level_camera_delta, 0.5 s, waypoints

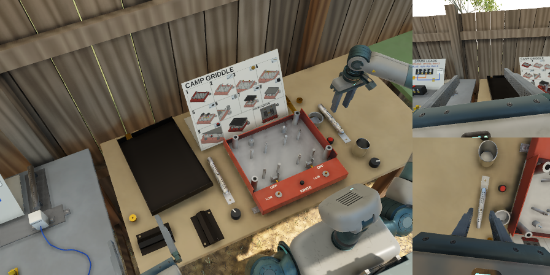R 485 1127 929, 0 100 0, -92 0 -40, 46. L -236 916 339, -45 7 89, 89 -11 45, 128. Base. Camera 1239, -4 82 58, 100 5 0

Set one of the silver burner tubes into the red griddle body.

R497570506500500500496 L500500500500500500500
